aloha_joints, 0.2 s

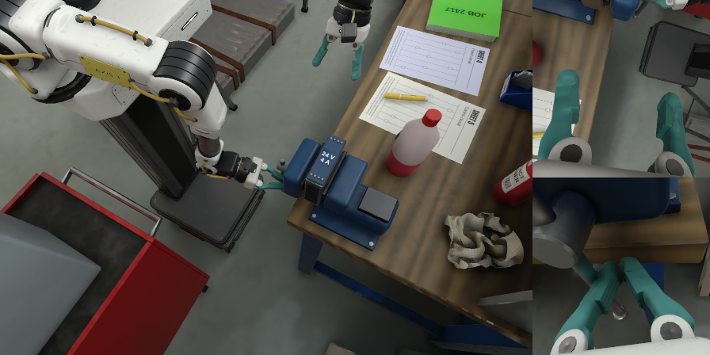R joints -15 96 3 97 1 -86 -4, 455 -52 20, 92 25 -30, 26 -97 0, 0. L joints 30 41 32 100 2 46 -96, 492 136 269, 0 -37 -93, -100 1 0, 72. Torso joints 862. Camera 632 -351 762, -26 36 -90, 87 49 -6
[0.517, 0.714, 0.562, 1.738, 0.035, 0.799, -1.669, 1.00, -0.259, 1.671, 0.061, 1.698, 0.010, -1.494, -0.062, 0.00, 0.862]

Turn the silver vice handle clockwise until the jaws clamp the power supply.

[0.519, 0.716, 0.562, 1.735, 0.035, 0.801, -1.671, 1.00, -0.333, 1.635, 0.173, 1.675, 0.109, -1.440, -0.162, 0.00, 0.862]
